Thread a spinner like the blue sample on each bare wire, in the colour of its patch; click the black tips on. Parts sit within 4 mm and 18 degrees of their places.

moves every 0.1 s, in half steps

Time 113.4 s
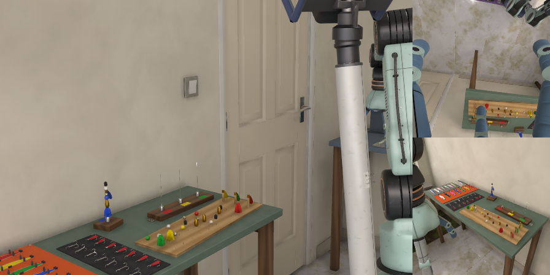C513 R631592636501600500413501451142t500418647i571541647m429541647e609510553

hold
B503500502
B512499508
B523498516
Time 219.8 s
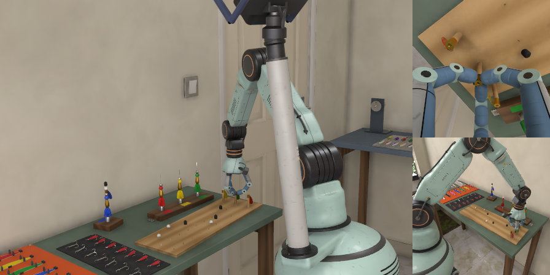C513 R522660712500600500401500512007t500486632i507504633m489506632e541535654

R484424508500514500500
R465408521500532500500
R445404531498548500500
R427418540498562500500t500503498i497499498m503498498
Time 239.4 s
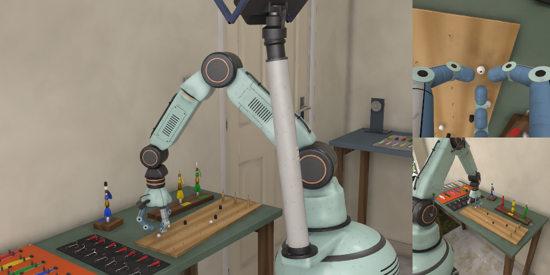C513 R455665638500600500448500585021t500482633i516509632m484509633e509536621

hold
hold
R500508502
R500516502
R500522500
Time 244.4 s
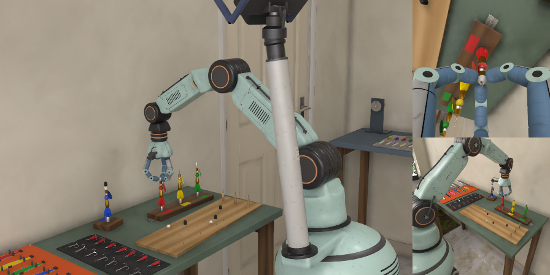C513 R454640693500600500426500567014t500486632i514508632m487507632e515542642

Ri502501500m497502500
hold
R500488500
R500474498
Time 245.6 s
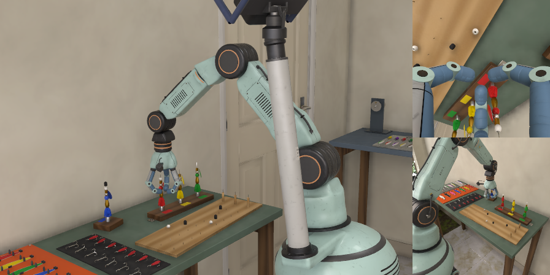C513 R460645665500600501416500554020t500482633i516509632m484509632e519530629

R515594444498490500500
R507586472
R502562490500498500500
R500534498
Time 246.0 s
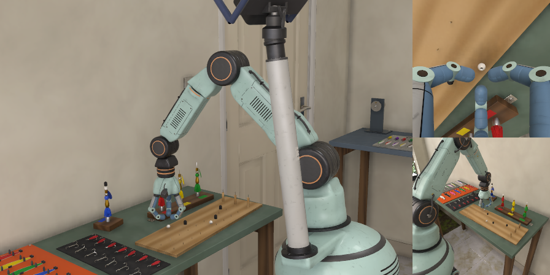C513 R461663657500600500413500550020t500482633i516509632m484509632e513536629

R500512500
hold
hold
R500508502
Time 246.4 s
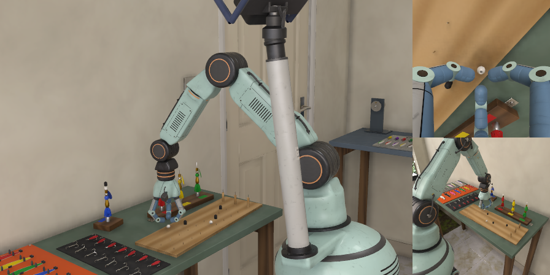C513 R461665657500600500413500550020t500482633i516509632m484509632e512537630

R500516500
R500522500
R500524500
R500520500
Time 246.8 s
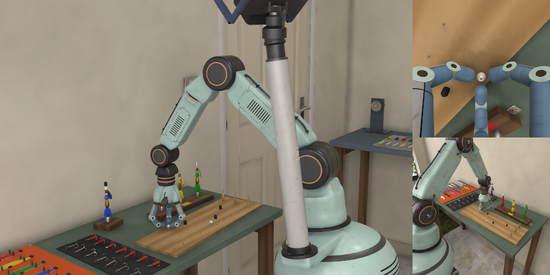C513 R462670657500600500413500550020t500482633i516509632m484509632e510539631

R498512500t500505500i496498500m504498500
R500508500
Rt500505500i496498500m504498500
Rt500504500i496498500m504498500
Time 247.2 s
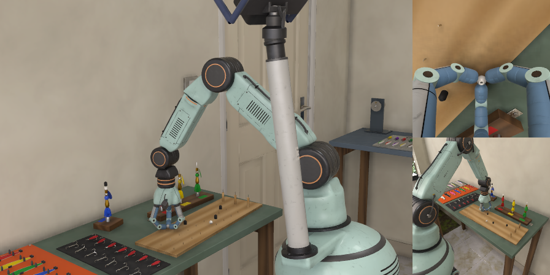C513 R461671657500600500413500550011t500487633i512507632m488507632e510540631

Rt500504500i496498500m504498500
Rt500499500i500499500m501500500
Rt500501498i498498498m502499498
Rt500503497i496497496m504498496
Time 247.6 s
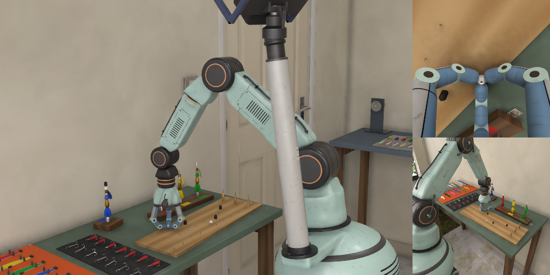C513 R461671657500600500413500550009t500488632i511506632m489506632e510540631

R500494502i496498497
R500482504i496498498m504498498
R503456520500502500500
R505432538500504500500
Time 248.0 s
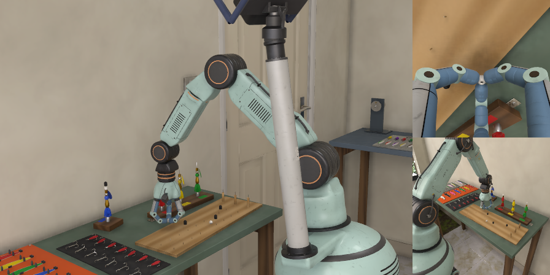C513 R462664660500600500414500551008t500489632i511506632m490506632e512538631

R508420560500508500500
R510418576500510500500
R512418586500508500500
R512420590500508500500
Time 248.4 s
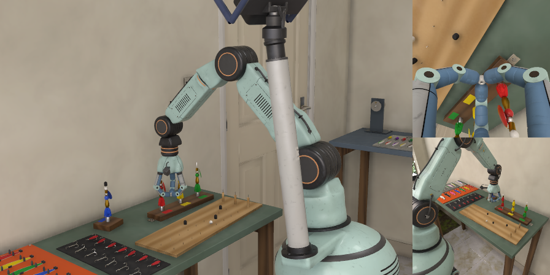C513 R464647677500600500417500556008t500489632i511506632m490506632e520532633

R512422588500510500500
R510422590500510500500
R512430592500510500500
R513442596500510498500
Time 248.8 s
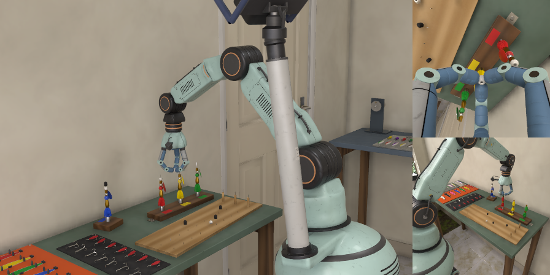C513 R467630696500600500422500562008t500489632i511506632m490506632e524533639

R513472596502510500500i495498497m503497498
R512506586502510500500
R508522560
R503522532500504500500
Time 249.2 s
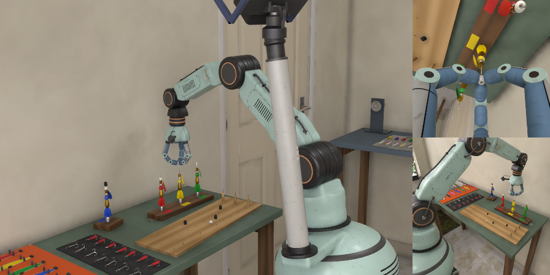C513 R470631712500600500426500567008t500488632i511506632m489505632e523540648

R500514512
R502504502502500500500
hold
hold
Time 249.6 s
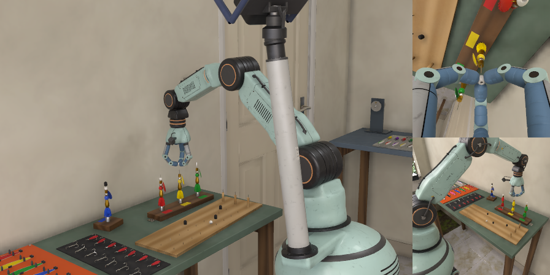C513 R470632713500600500426500567008t500488632i511506632m489505632e523541649

R500506500
R500510500
R502510500
R502510500
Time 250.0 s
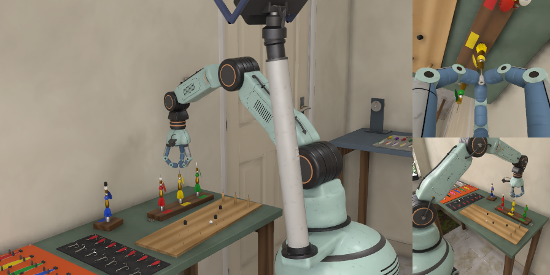C513 R470634713500600500426500567008t500488632i511506632m489505632e523542649

R500510500
R498512500
R500518500
R500524500
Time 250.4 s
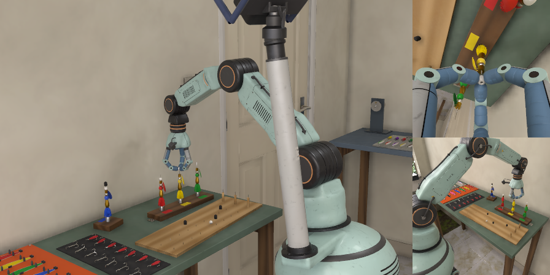C513 R470637713500600500426500567008t500488632i511506632m489505632e522543650

R500520500
R500516500t500502500i497498498m503499498
Rt500501500i499499499m501500499
R500504500t500499500i501501500m499500500
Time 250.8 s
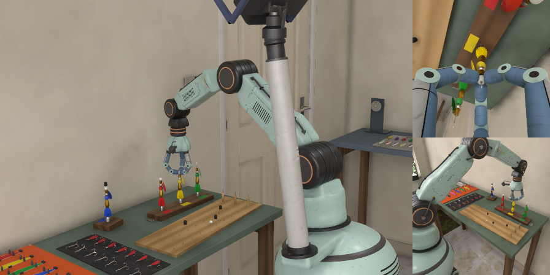C513 R470640713500600500426500567009t500488633i511506632m489506632e522544651

Rt500497499i503502500m497501500
Rt500495500i504503500m496502500
Rt500496500
Rt500497500i502501500m497502500
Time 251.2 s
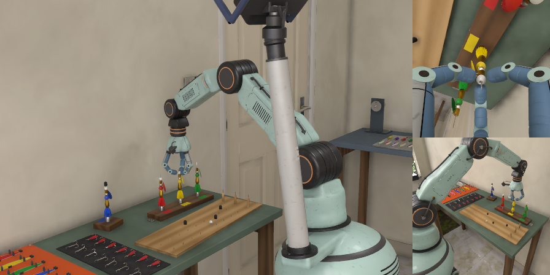C513 R470640713500600500426500567018t500483632i515509632m485508632e522544651

hold
R500490500t500499500i501500500
R500478498m500501500
R502462496500498500500
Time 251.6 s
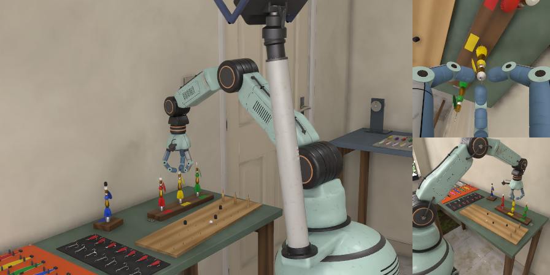C513 R470637713500600500426500567020t500482632i516509632m484509632e522543650

R506452490500490500500
R517466472500474500500
R529484451500456500500
R538496435500440500500
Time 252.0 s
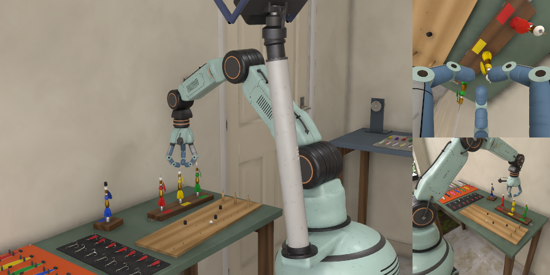C513 R475631705500600501412499547020t500482632i516509632m484509632e526535645

R544502425500430500500
R546520421498426500500
R546538419498426500500
R546560423500428500500
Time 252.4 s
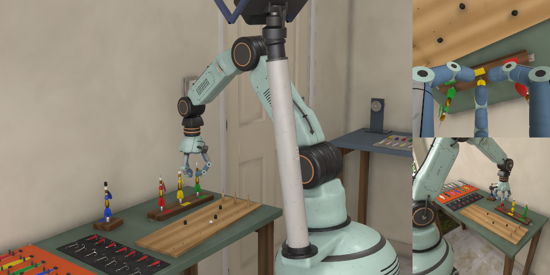C513 R484637688499600500400499494020t500482632i516509632m484509632e532525635

R544578425500430498500
R544588425500430498500
R542588427498432500500
R540582431498436500500
